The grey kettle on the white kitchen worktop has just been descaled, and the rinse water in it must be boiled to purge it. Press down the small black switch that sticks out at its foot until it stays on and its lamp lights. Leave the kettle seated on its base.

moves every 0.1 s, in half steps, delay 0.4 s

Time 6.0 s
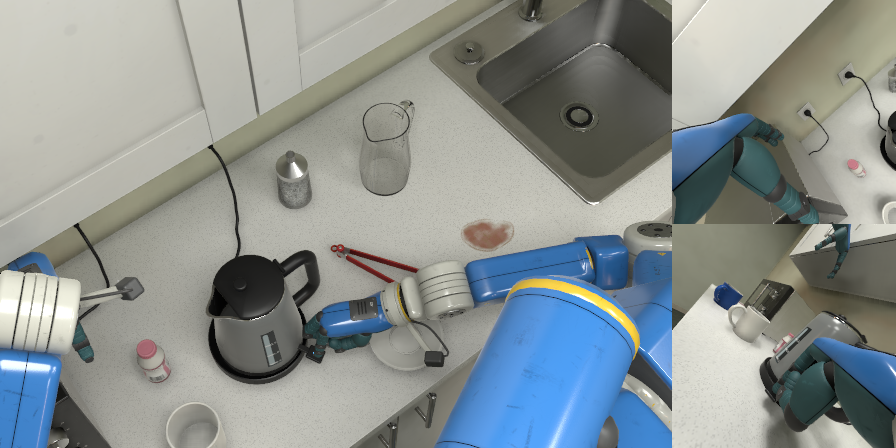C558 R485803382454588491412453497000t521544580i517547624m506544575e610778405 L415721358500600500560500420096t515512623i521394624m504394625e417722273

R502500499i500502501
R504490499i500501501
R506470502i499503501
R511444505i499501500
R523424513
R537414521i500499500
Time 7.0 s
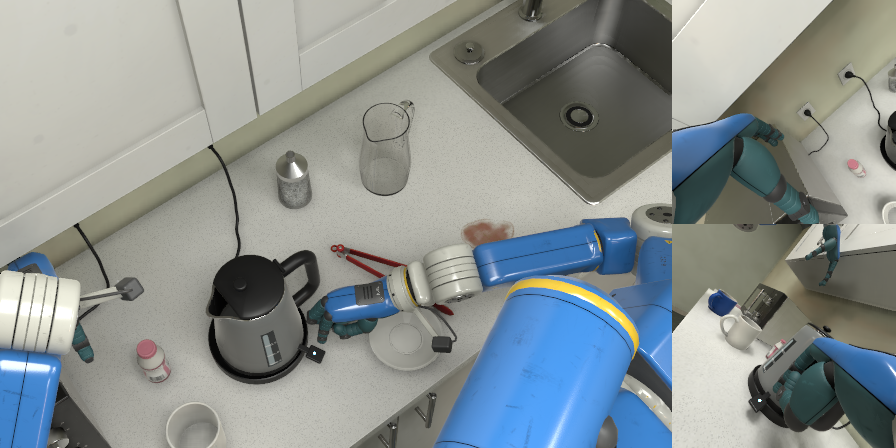C558 R490789384454588491412453497000t521544580i517548625m506544575e614768410 L415721358500600500560500420096t515512623i521394624m504394625e417722273

R537460521e542438493
R521476513
R509490505
hold
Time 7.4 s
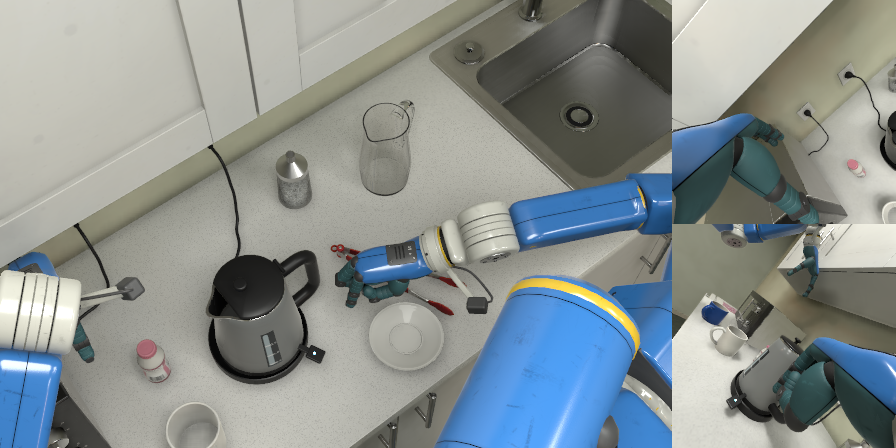C558 R500776390454588491412453497000t521544580i517548625m506544575e623753412 L415721358500600500560500420096t515512623i521394624m504394625e417722273

hold
hold
hold
hold
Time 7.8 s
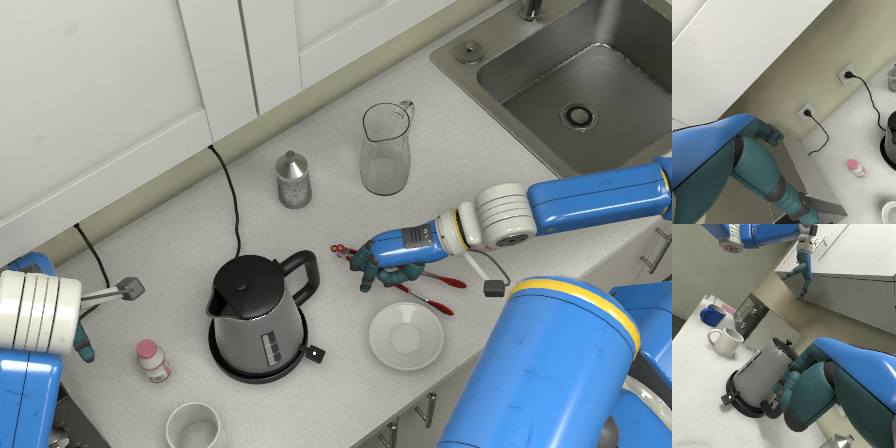C558 R504772393454588491412453497000t521544580i517548624m506544575e629744411 L415721358500600500560500420096t515512623i521394624m504394625e417722273

hold
R501498496
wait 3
Rt500500502i500503501
Rt499499515i499517504m500501511
Rt497483537i500537504m498514534
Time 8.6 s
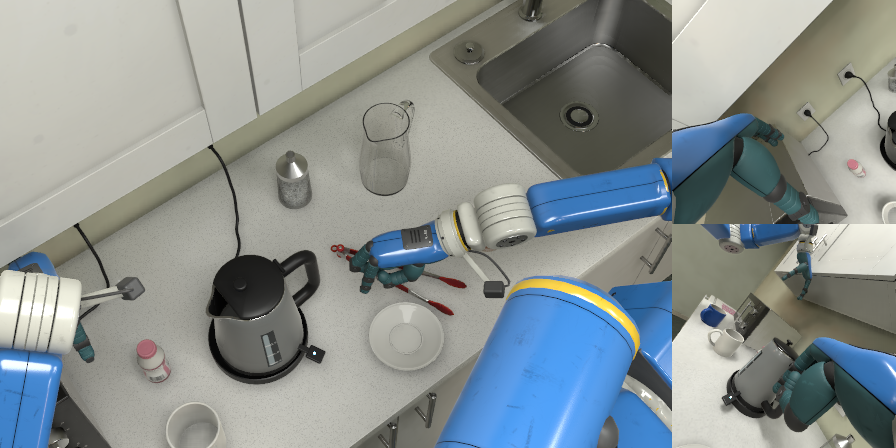C558 R504772392454588490412453497000t521544580i517548624m506544575e629744411 L415721358500600500560500420096t515512623i521394624m504394625e417722273

Rt495455541i502546500m498537547
Rt496449527i504541496m498557537
Rt497461508i504526495m500543518
Rt499480498m500525502
Rm500513499
hold
